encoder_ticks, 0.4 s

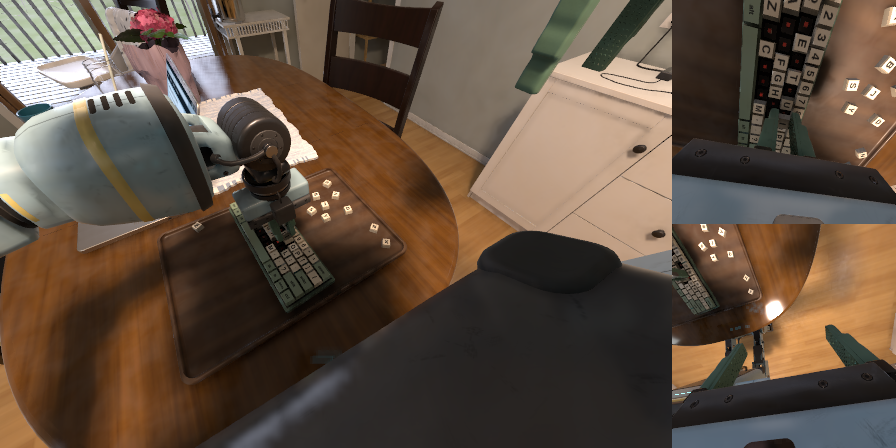R joints 47 128 19 115 -42 100 -149, 330 -374 345, 0 0 -100, 0 -100 0, 110. L joints 132 0 -99 82 -81 82 -93, 489 -72 64, 0 0 -100, 10 -99 0, 16. Torso joints 300. Base. Camera 212 -37 428, 53 -29 -79, -48 -88 0
2578,3500,2261,3353,1568,3181,353,110,3547,2052,920,2986,1129,2984,985,16,300,0,0,2048

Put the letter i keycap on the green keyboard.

2578,3499,2261,3353,1568,3181,353,110,3544,2050,918,2982,1124,2979,991,10,300,0,0,2048
